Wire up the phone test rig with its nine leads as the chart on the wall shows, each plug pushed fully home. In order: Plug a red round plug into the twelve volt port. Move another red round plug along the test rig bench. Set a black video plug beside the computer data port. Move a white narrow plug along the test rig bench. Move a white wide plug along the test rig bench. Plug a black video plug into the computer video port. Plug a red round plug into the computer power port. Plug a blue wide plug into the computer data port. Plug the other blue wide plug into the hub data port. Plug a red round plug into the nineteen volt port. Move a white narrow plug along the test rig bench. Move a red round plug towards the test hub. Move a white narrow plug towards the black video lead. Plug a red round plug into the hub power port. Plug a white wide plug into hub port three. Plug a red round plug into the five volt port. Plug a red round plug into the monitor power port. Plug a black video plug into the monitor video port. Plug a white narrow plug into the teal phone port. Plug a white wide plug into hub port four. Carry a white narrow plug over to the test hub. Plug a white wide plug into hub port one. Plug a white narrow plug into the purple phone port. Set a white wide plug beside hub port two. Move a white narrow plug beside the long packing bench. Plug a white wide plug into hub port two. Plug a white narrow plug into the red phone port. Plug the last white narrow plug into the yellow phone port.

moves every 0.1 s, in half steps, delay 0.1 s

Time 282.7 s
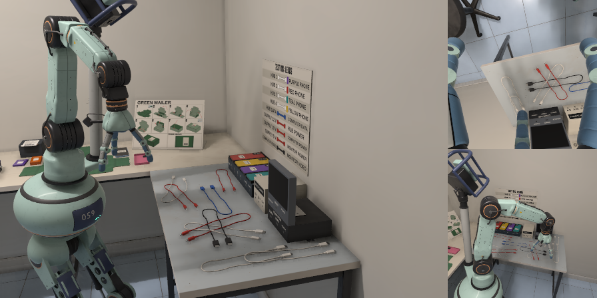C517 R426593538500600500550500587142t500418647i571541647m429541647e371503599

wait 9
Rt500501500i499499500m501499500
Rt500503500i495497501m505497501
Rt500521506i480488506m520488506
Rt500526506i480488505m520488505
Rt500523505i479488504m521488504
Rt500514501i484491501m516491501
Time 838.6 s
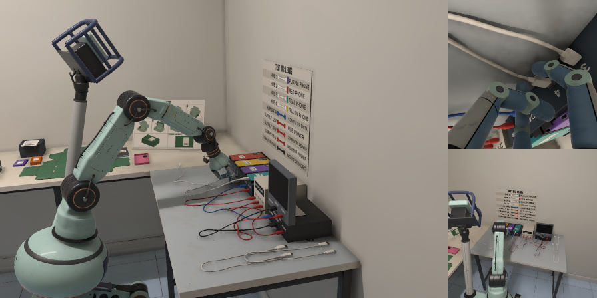C517 R506669676541591510588458523025t500529603i518510647m489506644e418572626

Ri489494498m507496500
Ri488493497
hold
hold
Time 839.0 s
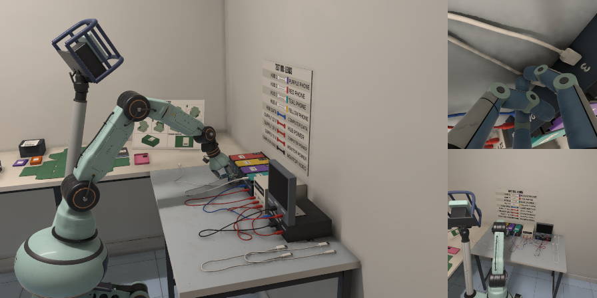C517 R506669676541591510588458523013t500529603i508504646m494502645e418572626

Rt500500498
Rt500499498
hold
R503498500
R506496502
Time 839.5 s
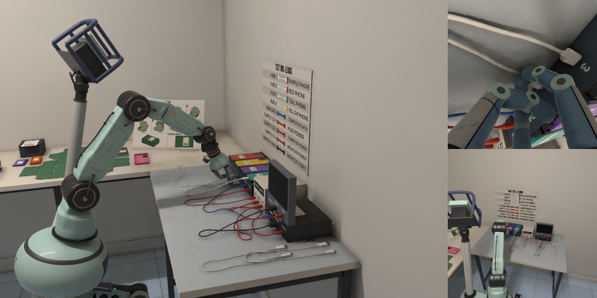C517 R506669676541591510588458523012t500528601i507504646m494502645e418572626

R509494504t500501501
R509492504
R509492504
R508494503
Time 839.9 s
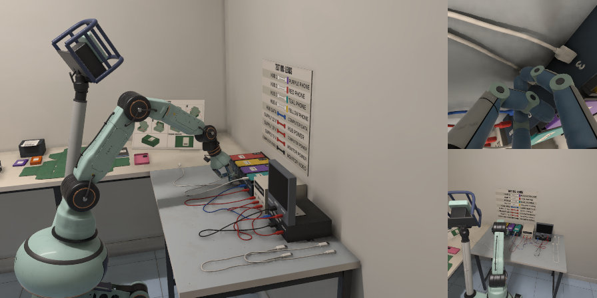C517 R508668676541591510588458523011t500529602i506503646m494501645e419572626

R508494503t500499498
R509496501
R509500501
R510500503
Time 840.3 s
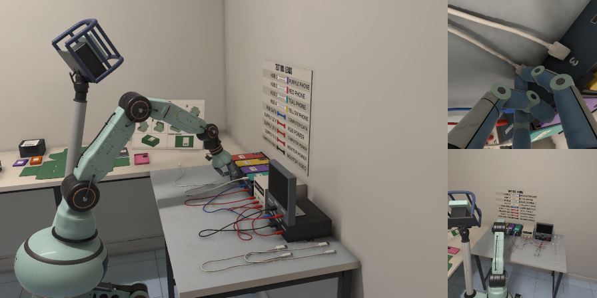C517 R509667677541591510588458523012t500528600i507503646m494501645e419573627

R510498503t500500501
R509500501
R509500501t500500501
R509498501t500501502
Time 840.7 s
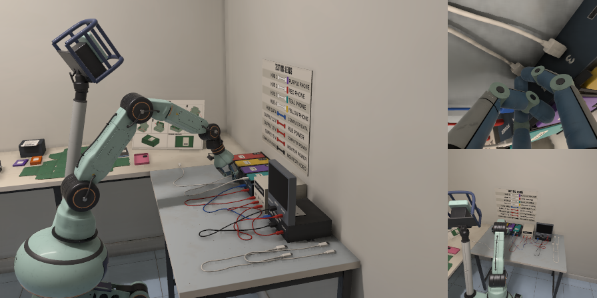C517 R512667677541591510588458522012t500528601i507503646m494501645e421574628

R506498502
R497500500
R493500500t500499498
R494500498
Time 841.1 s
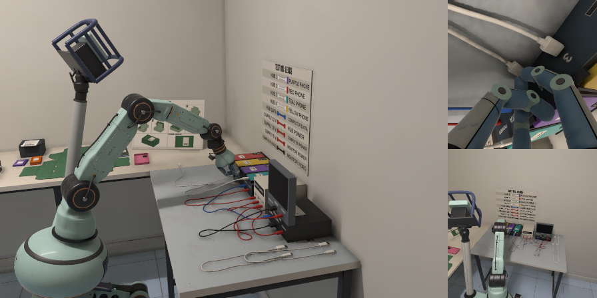C517 R512667678541591510588458522012t500529603i507503646m494501645e421574628

R498500499
hold
hold
Ri507505500m493506500
Rt500501501
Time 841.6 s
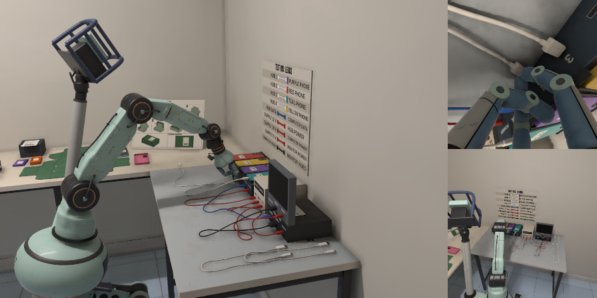C517 R512667677541591510588458523013t500528600i508504646m493502645e420574627

Rt500501502i508505500m493506500
Ri508505500m490506501
Ri509506500m489507501
Rt500499498i510506500m488507501
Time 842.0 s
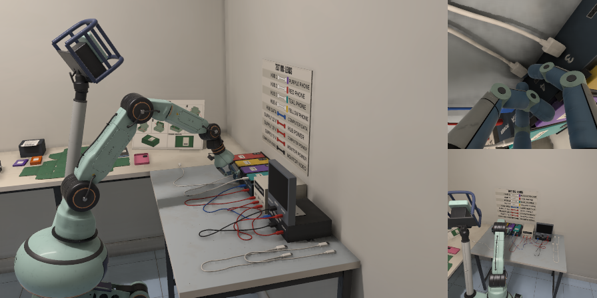C517 R512667677541591510588458523030t500528602i517510646m482510645e420574627

Ri510506501m490506501
hold
hold
hold
